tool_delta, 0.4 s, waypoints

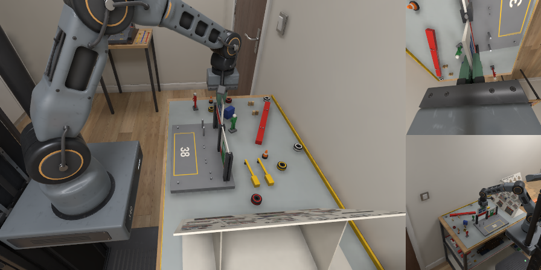R 64 394 619, 0 100 1, -100 0 -9, 3. Base. Camera 609, 0 67 74, 100 -1 0

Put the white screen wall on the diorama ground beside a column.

R500500551500500500497 B500500499
